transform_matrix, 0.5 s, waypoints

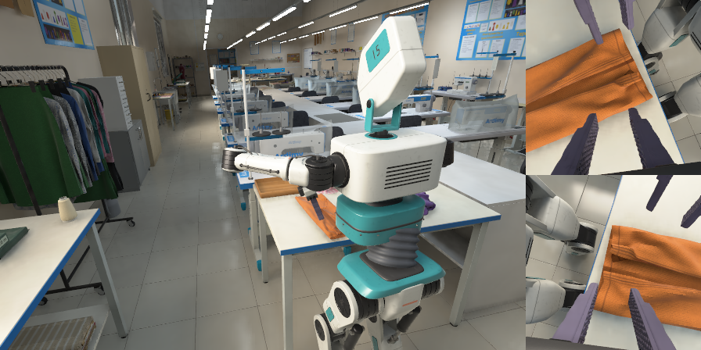R 250 -54 83, 0 28 -96, 100 3 1, 45. L 312 83 91, -9 -35 -93, -95 30 -2, 45. Base. Camera -691 648 743, 89 -27 -37, -31 -95 -5
right matrix: -0.031 1.000 -0.001 0.250 0.960 0.030 0.278 -0.054 0.278 0.007 -0.960 0.083; gripper: 0.045
left matrix: -0.284 -0.955 -0.089 0.312 -0.887 0.297 -0.354 0.083 0.364 -0.021 -0.931 0.091; gripper: 0.045
base: 0.000 0.000 0.000

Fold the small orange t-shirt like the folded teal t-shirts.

right matrix: 0.119 0.992 0.038 0.244 0.949 -0.125 0.290 -0.042 0.293 0.002 -0.956 0.067
left matrix: -0.111 -0.992 -0.053 0.260 -0.892 0.123 -0.434 0.071 0.437 -0.001 -0.899 0.067
